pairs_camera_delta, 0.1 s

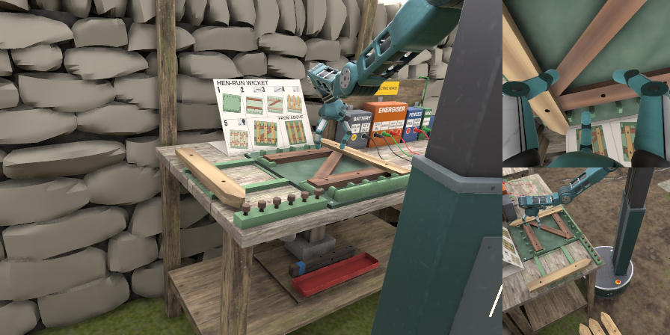R 274 -90 1210, -11 92 37, -97 -18 16, 95, tips 0 -56 153, 48 28 152, -49 28 152. Base. Camera 388, 6 -94 -35

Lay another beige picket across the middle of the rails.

position x=-61 y=-5 z=-3 rotation rx=+1.5 ry=+14.3 rz=+9.2 grip=+1 thumb thumb_x=+0 thumb_y=+1 thumb_z=+0 index index_x=+0 index_y=+0 index_z=+0 middle middle_x=+0 middle_y=+0 middle_z=+0 | base forward=+0 left=+0 turn_left=+0.0
